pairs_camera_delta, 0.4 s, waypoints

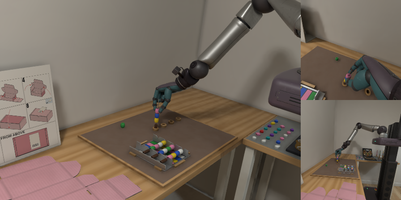R 31 35 1286, -34 94 7, -71 -31 63, 7, tips 15 30 124, 16 59 126, 7 45 63, -10 43 56, -22 41 51. Base. Camera 593, 9 -93 -35

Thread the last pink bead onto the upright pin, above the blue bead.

position x=+1 y=-23 z=-10 rotation rx=-0.2 ry=+2.8 rz=+1.4 grip=+18 thumb thumb_x=+0 thumb_y=-10 thumb_z=+0 index index_x=+0 index_y=+15 index_z=+0 middle middle_x=+0 middle_y=-1 middle_z=+5 ring ring_x=+0 ring_y=-2 ring_z=+6 little little_x=+0 little_y=-1 little_z=+4 | base forward=+0 left=+0 turn_left=+0.0
